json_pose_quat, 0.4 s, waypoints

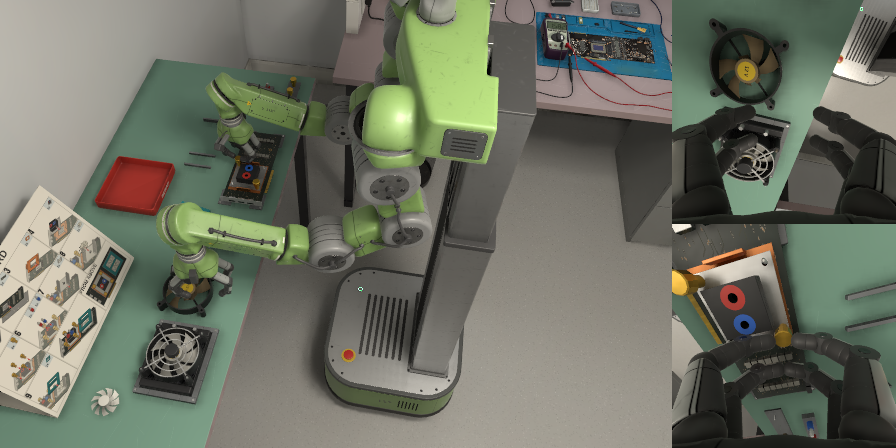R 514 -170 43, -1 -7 -100, 98 -22 1, 15, tips 18 -15 131, 18 15 131, -18 7 132, -18 -7 132. L 457 299 115, 0 0 -100, -97 -24 0, 61, tips 18 38 141, 18 -38 140, -18 -39 140, -18 39 140. Base. Camera 43 892 1295, 11 -57 -82, -98 -18 0
{"right": {"position": [0.514, -0.170, 0.043], "rotation": [0.026, 0.781, 0.624, -0.026], "gripper": 0.015, "thumb": [0.018, -0.015, 0.131], "index": [0.018, 0.015, 0.131], "middle": [-0.018, 0.007, 0.132], "ring": [-0.018, -0.007, 0.132]}, "left": {"position": [0.457, 0.299, 0.115], "rotation": [0.001, 0.788, -0.616, 0.001], "gripper": 0.061, "thumb": [0.018, 0.038, 0.141], "index": [0.018, -0.038, 0.140], "middle": [-0.018, -0.039, 0.140], "ring": [-0.018, 0.039, 0.140]}, "base": [0.000, 0.000, 0.000]}

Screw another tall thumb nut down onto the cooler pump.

{"right": {"position": [0.529, -0.167, 0.041], "rotation": [0.033, 0.436, 0.899, -0.014], "gripper": 0.027, "thumb": [0.018, -0.021, 0.131], "index": [0.018, 0.023, 0.131], "middle": [-0.018, 0.018, 0.131], "ring": [-0.018, -0.018, 0.130]}, "left": {"position": [0.458, 0.298, 0.115], "thumb": [0.018, 0.039, 0.140]}}
